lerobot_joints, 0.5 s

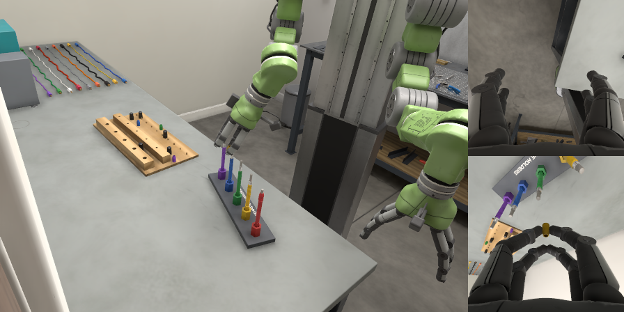R joints -31 -25 80 57 100 139 116, 470 -92 213, 23 -37 -90, 84 54 0, 8, tips 18 -12 146, 18 12 146, -18 6 146, -18 -4 146. L joints 26 -15 70 57 122 145 -173, 452 377 178, 0 0 -100, 0 -100 0, 126, tips 18 74 147, 18 -74 147, -18 -74 147, -18 74 147. Torso joints 847. Base. Camera 1054 394 670, -67 -51 -54, -65 76 8
{"right_j1.pos": -30.8, "right_j2.pos": -25.2, "right_j3.pos": 79.8, "right_j4.pos": 56.6, "right_j5.pos": 99.7, "right_j6.pos": 139.0, "right_j7.pos": 115.9, "right_grip.pos": 6, "right_thumb_x.pos": 18.5, "right_thumb_y.pos": -11.5, "right_thumb_z.pos": 146.0, "right_index_x.pos": 18.4, "right_index_y.pos": 12.0, "right_index_z.pos": 145.9, "right_middle_x.pos": -18.4, "right_middle_y.pos": 6.5, "right_middle_z.pos": 146.0, "right_ring_x.pos": -18.4, "right_ring_y.pos": -4.5, "right_ring_z.pos": 146.2, "left_j1.pos": 25.7, "left_j2.pos": -15.3, "left_j3.pos": 69.6, "left_j4.pos": 57.0, "left_j5.pos": 122.2, "left_j6.pos": 144.9, "left_j7.pos": -173.4, "left_grip.pos": 100, "left_thumb_x.pos": 18.4, "left_thumb_y.pos": 74.0, "left_thumb_z.pos": 146.6, "left_index_x.pos": 18.4, "left_index_y.pos": -74.1, "left_index_z.pos": 146.5, "left_middle_x.pos": -18.4, "left_middle_y.pos": -74.1, "left_middle_z.pos": 146.5, "left_ring_x.pos": -18.4, "left_ring_y.pos": 74.1, "left_ring_z.pos": 146.5, "t1.pos": 847.5, "forward.pos": 0.0, "left.pos": 0.0, "turn_left.pos": 0.0}

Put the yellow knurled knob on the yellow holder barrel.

{"right_j1.pos": -39.4, "right_j2.pos": -15.6, "right_j3.pos": 73.1, "right_j4.pos": 53.0, "right_j5.pos": 102.0, "right_j6.pos": 136.5, "right_j7.pos": 117.1, "right_grip.pos": 0, "right_thumb_x.pos": 18.5, "right_thumb_y.pos": -2.1, "right_thumb_z.pos": 142.1, "right_index_x.pos": 18.4, "right_index_y.pos": -0.9, "right_index_z.pos": 140.4, "right_middle_x.pos": -18.4, "right_middle_y.pos": -6.6, "right_middle_z.pos": 139.9, "right_ring_x.pos": -18.4, "right_ring_y.pos": 10.2, "right_ring_z.pos": 139.2, "left_j1.pos": 25.7, "left_j2.pos": -15.3, "left_j3.pos": 69.7, "left_j4.pos": 57.0, "left_j5.pos": 122.2, "left_j6.pos": 145.0, "left_j7.pos": -173.5, "left_grip.pos": 100, "left_thumb_x.pos": 18.4, "left_thumb_y.pos": 74.0, "left_thumb_z.pos": 146.6, "left_index_x.pos": 18.4, "left_index_y.pos": -74.1, "left_index_z.pos": 146.5, "left_middle_x.pos": -18.4, "left_middle_y.pos": -74.1, "left_middle_z.pos": 146.5, "left_ring_x.pos": -18.4, "left_ring_y.pos": 74.1, "left_ring_z.pos": 146.5, "t1.pos": 847.5, "forward.pos": -0.2, "left.pos": -0.1, "turn_left.pos": 0.0}
